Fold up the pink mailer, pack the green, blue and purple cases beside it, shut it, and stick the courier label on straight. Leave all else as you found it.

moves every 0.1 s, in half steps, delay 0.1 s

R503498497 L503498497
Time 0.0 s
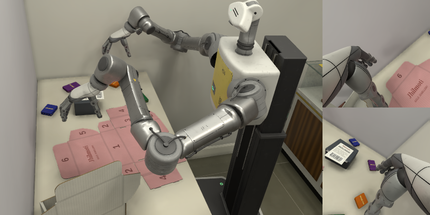C536 R457708650500600499401500488104t509490633i525612635m507613635r489613631e542706697 L440694504500600500599500512103t509510633i525388635m507387635r489387631e513677439

Li499500500m500502500
Li497500500m499521498r499511501
Li494500500m498547484r499545493
L503498500i493500500m500557458r500562468
Lm502539455r501551444
Lm502515469r502522452
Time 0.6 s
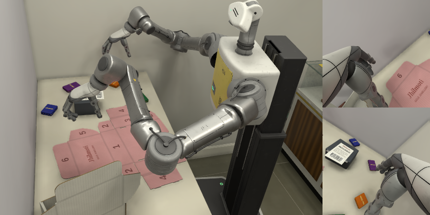C536 R457708649500600499401500488104t509490633i525612635m507613635r489613631e542706697 L440694504500600500599500512081t509510633i519388634m505438615r487435621e513677439

Lr501504475
Lm500501493r500500492
hold
R503496500i499500500m500498500 Lm500500497
Ri497500500m499479498r500489501
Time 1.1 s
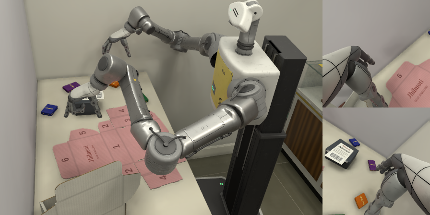C536 R457708649500600499401500488104t509490633i525612635m507613635r489613631e542706697 L440694504500600500599500512072t509510633i517389635m507453582r489457572e513677439

Ri494500500m498453484r499455493
Ri493500499m500443458r499438468
Rm501461455r500449443
Rm502485469r500478451
Rr501496479
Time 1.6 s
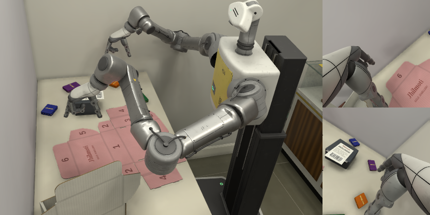C536 R457707650500600499401500488075t509490633i517612634m506550596r488547597e542705697 L440694504500600500599500512073t509510633i517389635m507453580r489457571e513677439

Rm500499493r501500494
Rr501501497
Rm500500497
R501494499 L503494497
R501484499e497486497 L503484497e499488501
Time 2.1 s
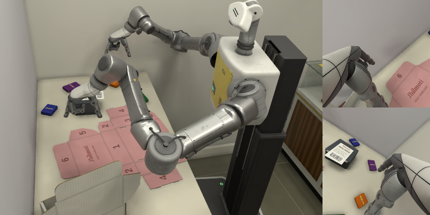C536 R457707650500600499401500488073t509490633i517612634m506547581r489544572e542705697 L440694504500600500599500512073t509510633i517389635m507453580r489457571e513677439

R503468497e497470497 L503470497e499472501
R504454498e496458499 L504456498e499458501
R504446498e492452501 L504446498e497454503
R504450498e493456499 L501450499e496458504
R501456499e494460498 L501458499e497462503
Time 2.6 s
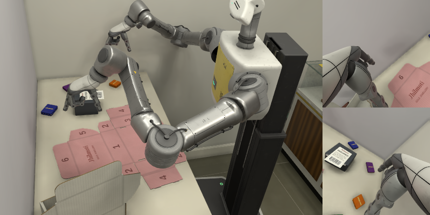C536 R457698650500600499401500488073t509490633i517612634m507547580r489544571e541697697 L440684504500600500599500512073t509510633i517389635m507453580r489457571e513668439

R501462499e497462497 L501462499e499464501
R503458497e497462497 L504460498e499462501
R503456497e497460497 L504458498e499460501
R504456498e497458497 L503456497e499458501
R503460500e499460499 L503460497e500460500
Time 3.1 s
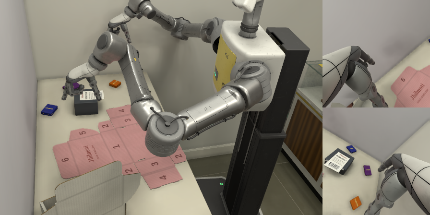C536 R457687650500600499401500488074t509490633i517612634m507547580r489544571e541686697 L440673504500600500599500512073t509510633i517389635m507453580r489457571e513657439

R501470499e500468497 L504472498e500468500
L503486500
L501496499
hold
hold
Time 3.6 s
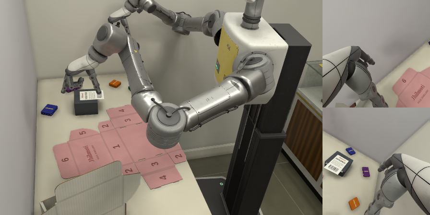C536 R457681650500600499401500488074t509490633i517612634m507547580r489544571e542679697 L440667504500600500599500512073t509510633i517389635m507453580r489457571e513650439

R504494498
hold
hold
hold
R499514459500486503500 L532530515500512506500t500497501i499501500
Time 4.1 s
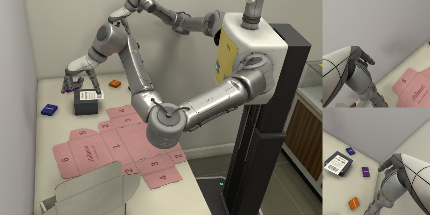C536 R457681650500600499401500488074t509490633i517612634m507547580r489544571e542679697 L440667504500600500599500512073t509510633i517389635m507453580r489457571e513650439

R495530418498472506500 L561564530502524510500t501494501i500504501
R495534403496468507500 L573580532504526511500t502491500i500507500
R494534401496466507500 L574578534504526511500t502490500i500507500
R494536404495466506500 L574578537502528510500t502491500i500507499
R493536406495466506500 L573578538502528510500t502491498i500507499
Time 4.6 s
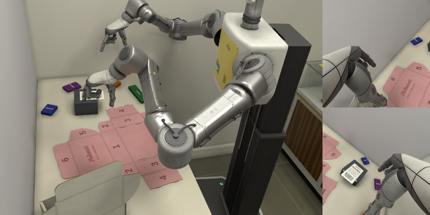C536 R455689631496600497406496466074t509490633i517612634m507547580r489544571e537686691 L454683512492600502599508494058t510500634i516399636m507453580r489457571e521663433

R494536407496468507500 L572578537502528510500t502490494i500508495
R493536406496468507500e469538451 L570578535502528510500t503490491i500509492
R493534406495466506500e470538449 L570576535502528510500t503490490i500509490
R494534404495466506500 L567572533503526508500t501496495i500505495
R494536407496468507500 L544544520503516505500t501498497i500505496
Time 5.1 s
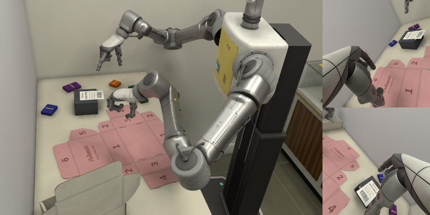C536 R453700603493599492423489437074t509490633i517612634m507547580r489544571e529695680 L474706523482598506592519466031t514482623i517415626m507453580r489457571e534682430

R493536408496468507500 L516514506t500499499i500503498
R491536407495466506500 L501500501t500499500i499500500
R493534411495468506500 Lt500495502i501506498m500500499r500499499
R497520446496482504500 Lt500501501i500501499m499500500r500499500
R502506483 Lt500499499i500501499m499500500
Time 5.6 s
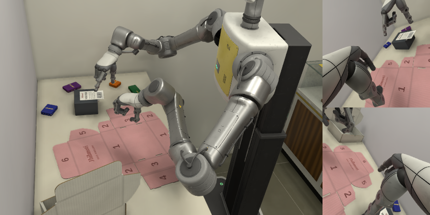C536 R451709580491599486444484419074t509490633i517612634m507547580r489544571e521701667 L477710525481598508590521462028t515480623i516419624m507453580r489457571e539687430

Lt500501499i500497501m500500501r500500501
Lm501500500
R503498500500500500500
R501498499
hold
